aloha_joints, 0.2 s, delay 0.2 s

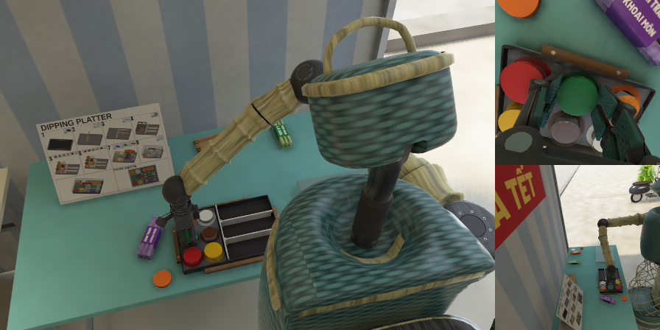R joints 96 -12 57 94 94 56 11, 519 310 852, 1 0 -100, 100 3 1, 54. Torso joints 767. Base. Camera -292 244 2039, 66 -12 -74, -21 -98 -3
[1.680, -0.204, 1.001, 1.648, 1.640, 0.977, 0.199, 0.48, 0.767, 0.000, 0.000, 0.000]

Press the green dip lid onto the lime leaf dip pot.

[1.679, -0.199, 1.002, 1.652, 1.640, 0.973, 0.203, 0.62, 0.767, 0.000, 0.000, 0.000]
